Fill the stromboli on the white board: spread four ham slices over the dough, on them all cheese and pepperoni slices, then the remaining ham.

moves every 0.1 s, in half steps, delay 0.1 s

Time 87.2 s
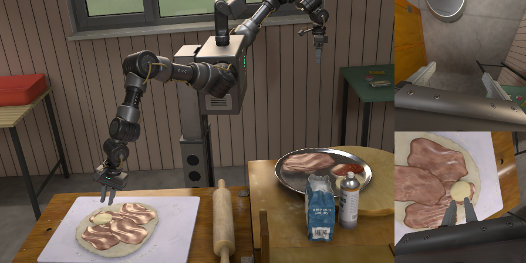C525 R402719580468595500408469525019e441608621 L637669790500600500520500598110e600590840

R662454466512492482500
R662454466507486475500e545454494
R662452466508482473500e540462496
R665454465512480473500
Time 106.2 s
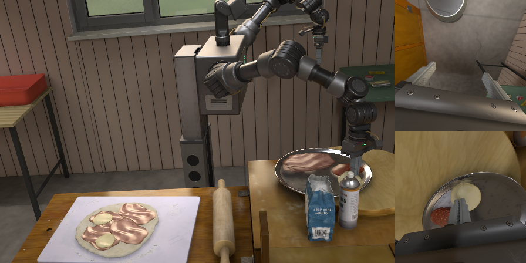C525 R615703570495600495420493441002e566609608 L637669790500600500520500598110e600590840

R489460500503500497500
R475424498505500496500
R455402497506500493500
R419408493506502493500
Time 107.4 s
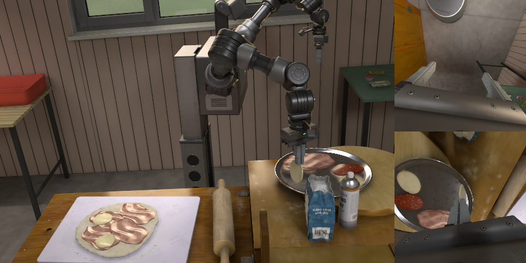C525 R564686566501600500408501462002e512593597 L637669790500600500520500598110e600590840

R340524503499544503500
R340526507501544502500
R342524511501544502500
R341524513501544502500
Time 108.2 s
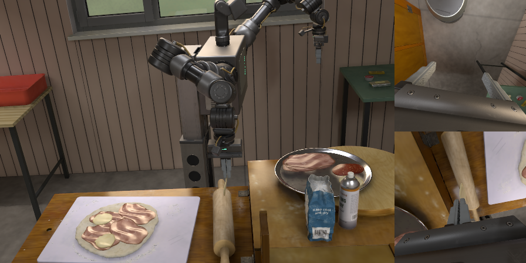C525 R504695569500600500401500515002e464597608 L637669790500600500520500598110e600590840

R347528528500512500500
R347530533500506500500
R353528537
R381524531e466494549
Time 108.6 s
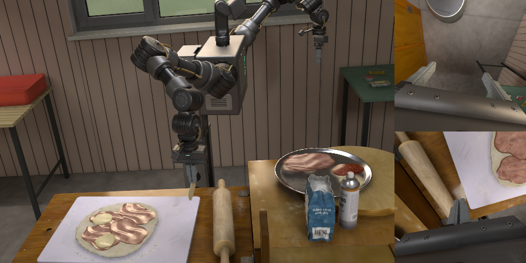C525 R475701575501600500403501524002e448598621 L637669790500600500520500598110e600590840

R412518522e522456517
R431514516e547444498
R437512516e540458496
R424518521499500503500e521482498
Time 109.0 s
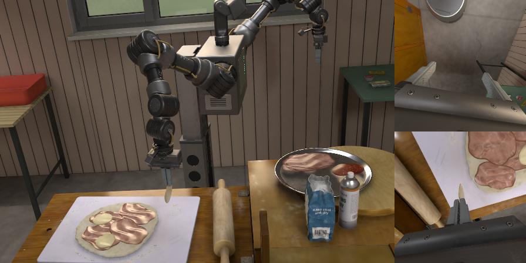C525 R455705580500600500403500525002e448593627 L637669790500600500520500598110e600590840

R392530528e515496489
R371546533499500507500e502514480
R373566532497500512500e482538479
R391576529496500517500e465554484
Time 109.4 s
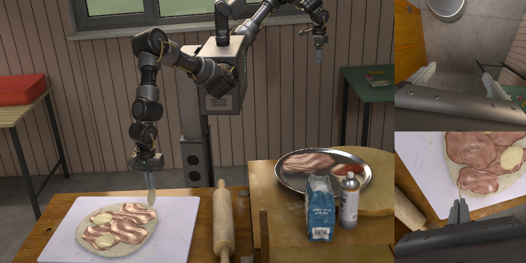C525 R437711585499600500403499525002e451592625 L637669790500600500520500598110e600590840

R410578523497500519500
R424570519497500519500
R433564517497500514500
R443554515498500512500
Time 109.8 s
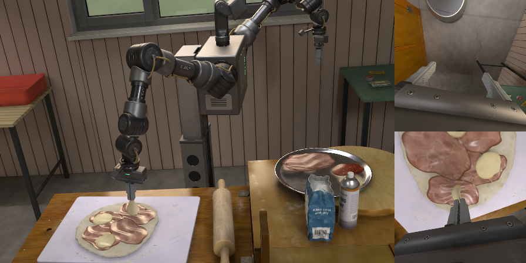C525 R418725590488599498404489525002e444603622 L637669790500600500520500598110e600590840

R455544512
R469530509500500504517
hold
R496504502
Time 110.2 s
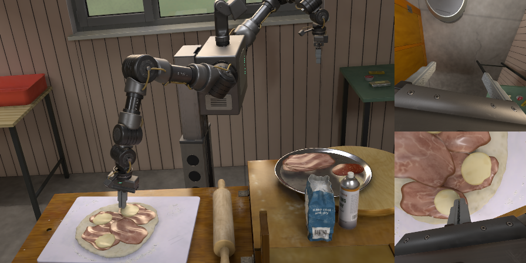C525 R408734592483599497404485525003e440611621 L637669790500600500520500598110e600590840

hold
hold
hold
R506482498500500504500
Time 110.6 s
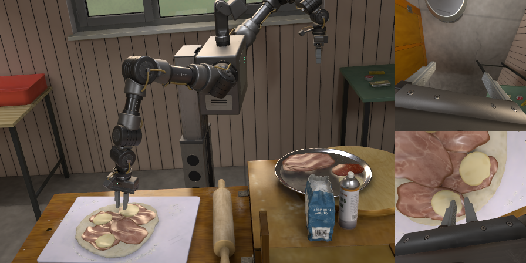C525 R408734592483598497404484525019e439612621 L637669790500600500520500598110e600590840

R517462495499500507500
R544432486498500510500
R577416476496500506500
R613418463497500497500
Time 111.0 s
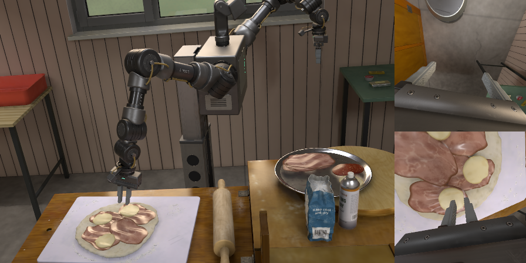C525 R413726590478598496405480525019e443605621 L637669790500600500520500598110e600590840

R640432456499496487500
R655444450504492479500
R658448448509486475500
R660450447511482474500
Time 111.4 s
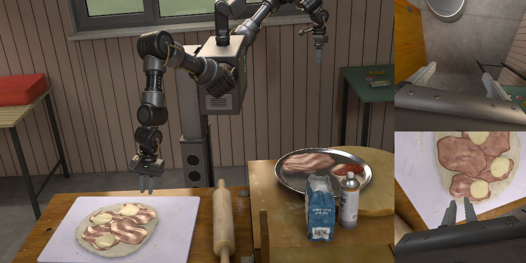C525 R439713582486599496403487522019e456591619 L637669790500600500520500598110e600590840

R662450451510478476500e549474488
R664452452506474484500e556476483
R668454455502470490500
R668460461500468496500
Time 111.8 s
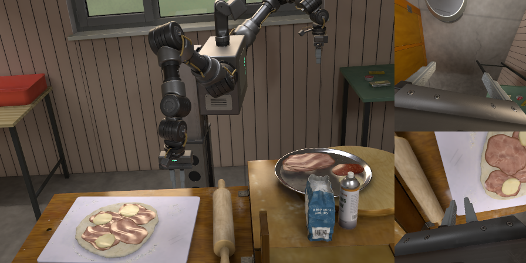C525 R470703573498600500400498506019e467585616 L637669790500600500520500598110e600590840

R670466465501468497500
R670470471502466499500
R672474475502466499500
R673478479499466498500
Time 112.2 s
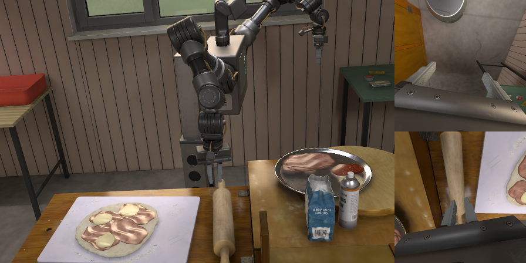C525 R502697566499600501401499484019e483582611 L637669790500600500520500598110e600590840

R673482483499466498500e599504473
R675486487499468498500e607508476
R674490491499470498500e613512480
R675496497499474498500e600526475
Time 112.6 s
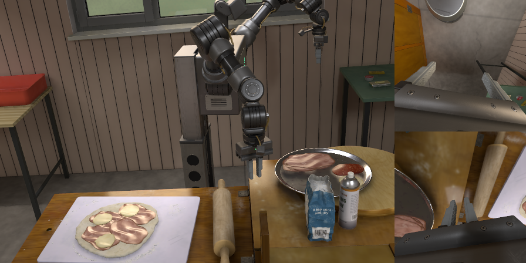C525 R535693563499600500407499463019e503583605 L637669790500600500520500598110e600590840

R676500501501478497500
R674504506501482497500
R673506507500486496500e614542493
R661510510500492496500e604546495
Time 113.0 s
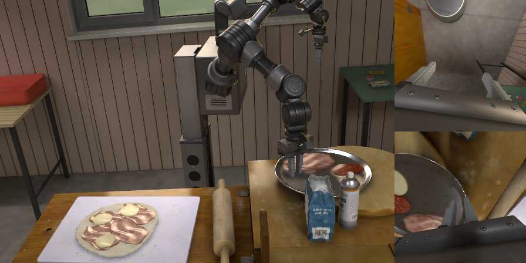C525 R568694564499600501413499450019e524588602 L637669790500600500520500598110e600590840

R643518509501496493500
R621532508503500492500
R600542505504500490500
R577544502504500490500
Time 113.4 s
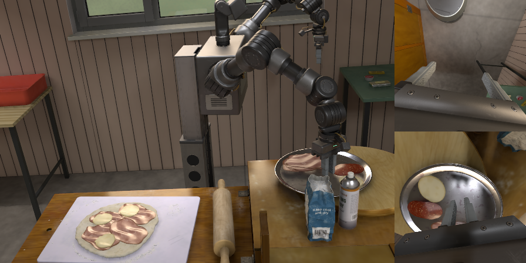C525 R595699566502600503414503448019e543597601 L637669790500600500520500598110e600590840

R552534500502500490500
R526520500
hold
hold
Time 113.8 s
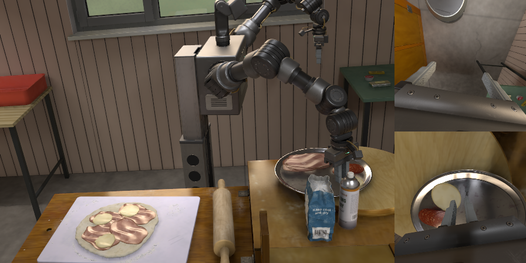C525 R604705566507600505415508448019e550605600 L637669790500600500520500598110e600590840

hold
hold
R501500497
R502502495
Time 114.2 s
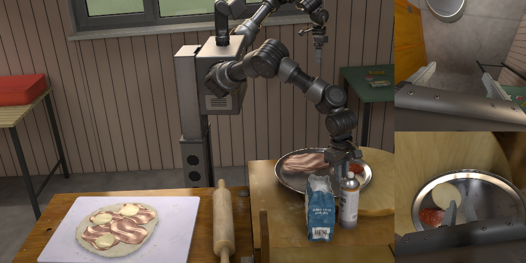C525 R604705567507600504415508448019e550605600 L637669790500600500520500598110e600590840

R503504492
R505506491
R505506491
R505508491502498499500
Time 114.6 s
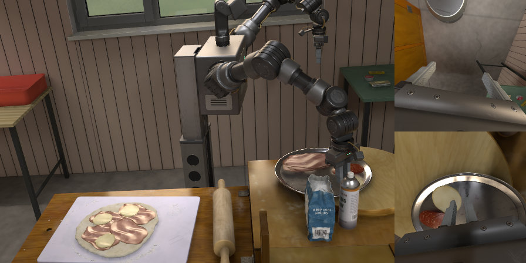C525 R605706565507600504415508448019e551606600 L637669790500600500520500598110e600590840

R503508492
R502510495
R501510497
R500510500
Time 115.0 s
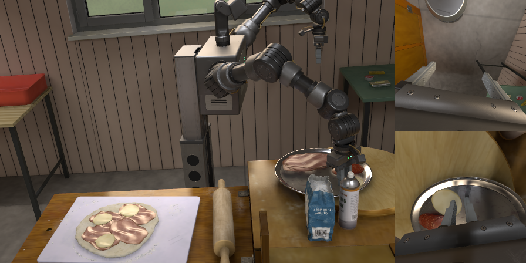C525 R605707564507600505415509448019e552608599 L637669790500600500520500598110e600590840

R500510500
R500512500
R500500500
hold
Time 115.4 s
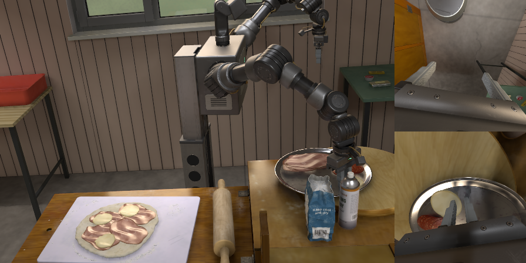C525 R605709564508600505415509448019e553609599 L637669790500600500520500598110e600590840

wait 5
R500504500
R500508500500500500481
hold
hold
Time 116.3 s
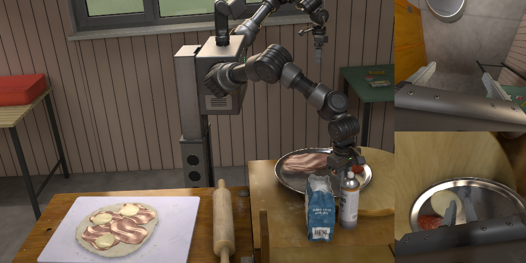C525 R605709564508600505415509448019e553609599 L637669790500600500520500598110e600590840

hold
R499506498
R499498498
R500486500
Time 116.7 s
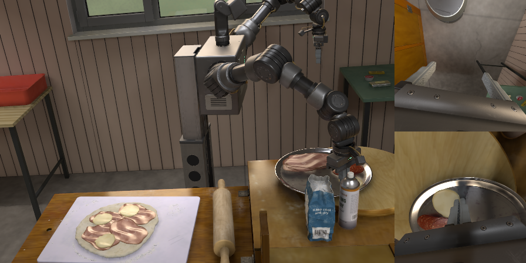C525 R605708564508600505415509448002e552609599 L637669790500600500520500598110e600590840

R500472500
R501466502
R501474502
hold
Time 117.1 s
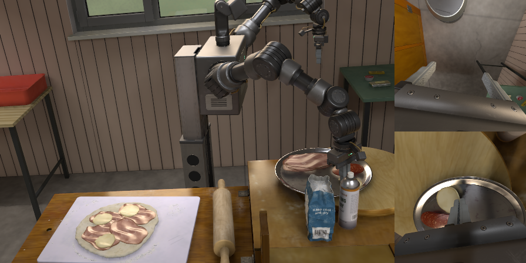C525 R605704564507600505415509448001e552607600 L637669790500600500520500598110e600590840

hold
hold
hold
hold
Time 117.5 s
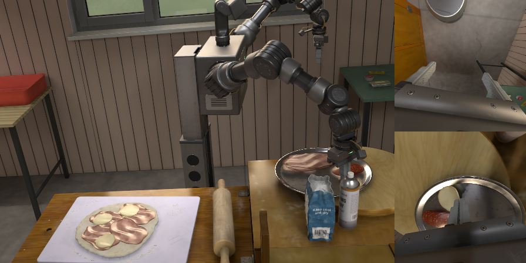C525 R606703564507600505415509448001e552606600 L637669790500600500520500598110e600590840

R496482500498500501500
R488460498495500504500
R476426495494500507500
R459402491493500509500
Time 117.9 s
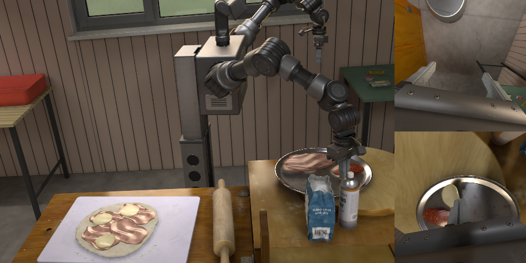C525 R604698563506600503415507448001e551604601 L637669790500600500520500598110e600590840

R425408482495504509500
R389432473497508508500
R360474466498516505500
R349502462500522504500
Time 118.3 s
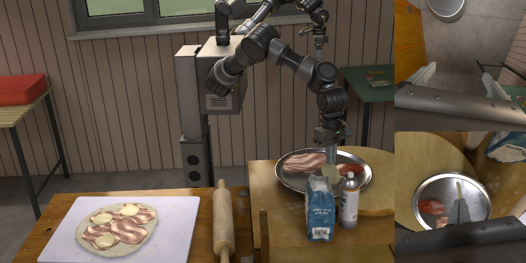C525 R589683560501600500413501450001e543592605 L637669790500600500520500598110e600590840

R345522462501528502500
R346524465501534502500
R345524472501538502500
R346522476499540503500
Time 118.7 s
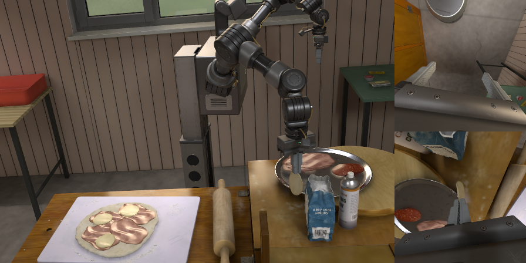C525 R559686552501600500405501468001e522590600 L637669790500600500520500598110e600590840

R345524479499542503500
R346526481499544503500
R345528483500542500500
R345528488500540500500e409510510
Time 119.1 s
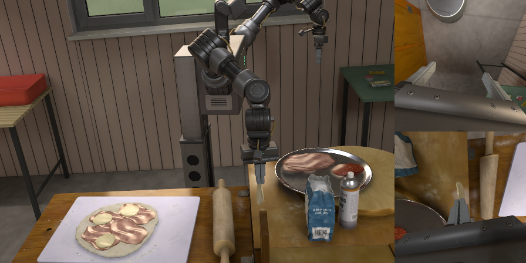C525 R530691548500600500400500495001e500592598 L637669790500600500520500598110e600590840

R344528490500536500500
R345526494499532503500
R348528499499526503500
R347530502499520503500
